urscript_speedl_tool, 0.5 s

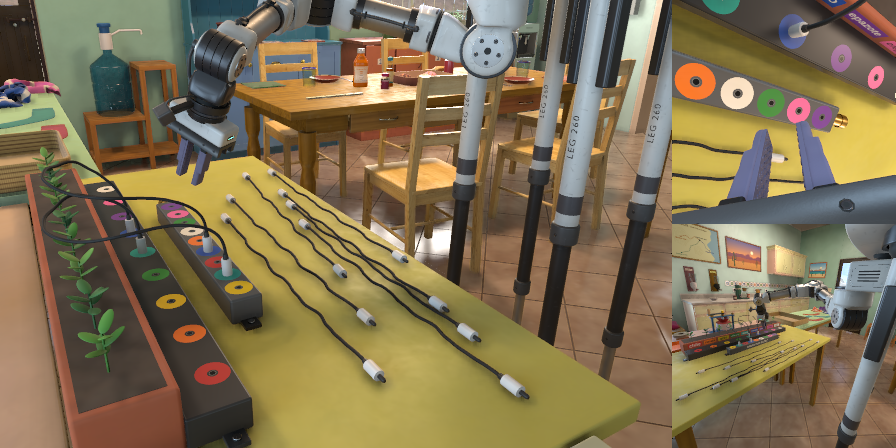R -254 294 941, -35 91 23, -83 -41 37, 24. Base. Camera 434, 0 38 92, 100 -1 0

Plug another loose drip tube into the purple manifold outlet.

speedl(in_tool([-0.072, -0.049, 0.041, -0.07, -0.60, -1.13]), a=5)
rq_move(200)
set_base([0.000, 0.000, 0.000])
